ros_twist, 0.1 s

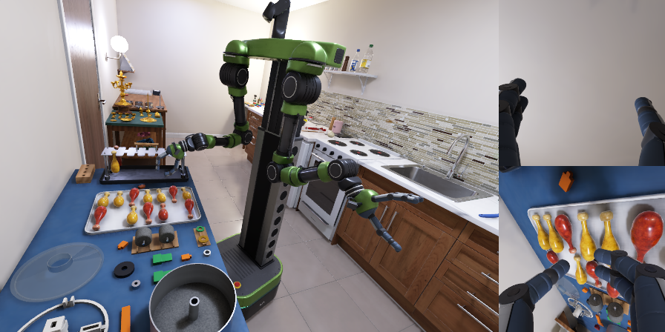R 469 -202 137, 61 5 -79, -74 38 -55, 29, tips 0 -24 146, 12 23 146, -12 23 147. L 191 731 341, 22 97 8, 2 8 -100, 126, tips 0 75 145, 12 -74 147, -12 -74 147. Base. Camera 864 795 652, -65 -66 -39, -75 65 15

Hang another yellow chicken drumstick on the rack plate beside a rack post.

right_twist: {linear: {x: -0.152, y: 0.085, z: -0.095}, angular: {x: -0.04, y: 0.70, z: 0.20}}
right_gripper: {position: 0.030}
right_thumb: {thumb_x: 0.000, thumb_y: 0.000, thumb_z: 0.000}
right_index: {index_x: 0.000, index_y: 0.000, index_z: 0.000}
right_middle: {middle_x: 0.000, middle_y: 0.000, middle_z: 0.000}
left_twist: {linear: {x: 0.000, y: 0.000, z: 0.000}, angular: {x: 0.00, y: 0.00, z: 0.00}}
left_gripper: {position: 0.126}
left_thumb: {thumb_x: 0.000, thumb_y: 0.000, thumb_z: 0.000}
left_index: {index_x: 0.000, index_y: 0.000, index_z: 0.000}
left_middle: {middle_x: 0.000, middle_y: 0.000, middle_z: 0.000}
cmd_vel: {linear: {x: 0.000, y: 0.000}, angular: {z: 0.00}}
